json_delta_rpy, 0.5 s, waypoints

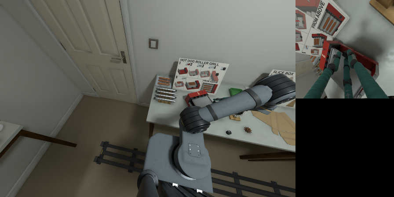R 526 -277 979, 52 27 -81, 6 -96 -29, 25. Base. Camera 9 183 1675, 53 11 -84, 20 -98 0

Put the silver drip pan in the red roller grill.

{"arm": {"position": {"x": -0.1, "y": 0.1, "z": -45.9}, "rotation": {"roll": 0.1, "pitch": -0.1, "yaw": 0.1}, "grip": 0.09}, "base": {"forward": 0.0, "left": -0.5, "turn_left": 0.0}}
